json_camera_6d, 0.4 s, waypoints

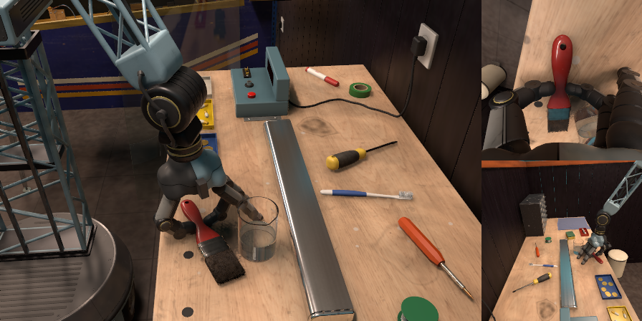R -75 127 855, 10 80 59, 89 -34 31, 15, tips 0 -23 157, 30 107 171, 0 16 160, -30 105 172. Camera 610, -1 -81 -59
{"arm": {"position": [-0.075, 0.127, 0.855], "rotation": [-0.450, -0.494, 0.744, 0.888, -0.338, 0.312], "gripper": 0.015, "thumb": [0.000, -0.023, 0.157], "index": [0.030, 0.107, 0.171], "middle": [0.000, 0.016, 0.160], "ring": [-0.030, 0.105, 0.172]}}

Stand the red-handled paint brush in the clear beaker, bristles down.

{"arm": {"position": [-0.095, 0.088, 0.838], "rotation": [-0.432, -0.464, 0.774, 0.892, -0.349, 0.288], "gripper": 0.000, "thumb": [0.000, -0.018, 0.155], "index": [0.030, 0.102, 0.173], "middle": [0.000, 0.008, 0.157], "ring": [-0.030, 0.100, 0.175]}}
